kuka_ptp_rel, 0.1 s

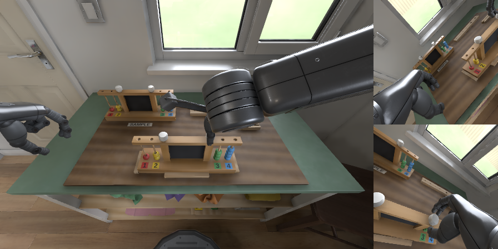R joints 145 24 -114 128 86 -77 113, 410 -70 181, 0 -1 -100, 97 -23 0, 35, tips 15 21 124, 24 71 125, 6 72 125, -10 41 64, -22 40 58. L joints 119 92 -75 133 96 -83 28, 356 329 224, 0 0 -100, -97 26 0, 37, tips 15 -20 124, 24 -72 125, 6 -73 125, -10 -40 66, -22 -39 59. Torso joints 187. Base. Head 0 37. Camera 157 2 490, 69 0 -72, 0 -100 0

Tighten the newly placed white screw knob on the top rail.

R: PTP_REL {A1 -1.26, A2 4.27, A3 0.18, A4 0.32, A5 -0.76, A6 5.42, A7 -12.31}
R: GRIP(34.8)
R: SET_ring({ring_x 0.1, ring_y -0.3, ring_z 1.0})
L: PTP_REL {A1 0.00, A2 0.02, A3 0.00, A4 -0.03, A5 0.02, A6 0.00, A7 -0.05}
L: GRIP(37.7)
